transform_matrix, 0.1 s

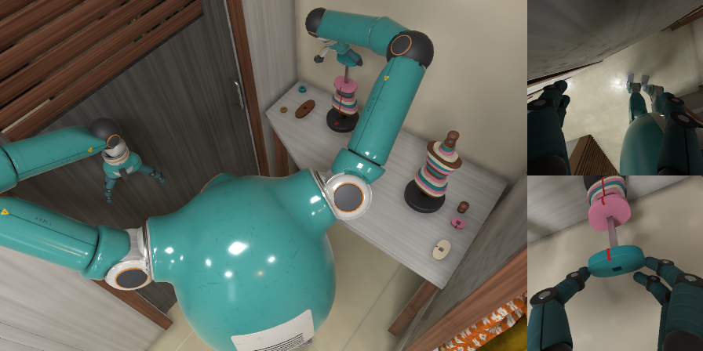R 488 -489 316, 23 -56 -80, 96 27 9, 67, tips 0 -44 146, 12 48 146, -12 34 146. L 266 245 277, 6 8 -100, 6 -100 -8, 126, tips 0 75 145, 12 -74 147, -12 -74 147. Base. Camera -395 -12 1113, 56 -8 -82, -30 -95 -10
right matrix: -0.170 0.958 0.231 0.488 0.782 0.274 -0.559 -0.489 -0.599 0.086 -0.796 0.316; gripper: 0.067; thumb: 0.000 -0.044 0.146; index: 0.012 0.048 0.146; middle: -0.012 0.034 0.146
left matrix: 0.997 0.061 0.057 0.266 0.056 -0.995 0.082 0.245 0.062 -0.078 -0.995 0.277; gripper: 0.126; thumb: 0.000 0.075 0.145; index: 0.012 -0.074 0.147; middle: -0.012 -0.074 0.147
base: 0.000 0.000 0.000

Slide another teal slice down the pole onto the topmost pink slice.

right matrix: -0.172 0.957 0.233 0.488 0.782 0.276 -0.559 -0.489 -0.600 0.086 -0.796 0.305; gripper: 0.054; thumb: 0.000 -0.039 0.146; index: 0.012 0.038 0.146; middle: -0.012 0.037 0.147
left matrix: 0.996 0.062 0.057 0.266 0.057 -0.995 0.081 0.245 0.062 -0.078 -0.995 0.277
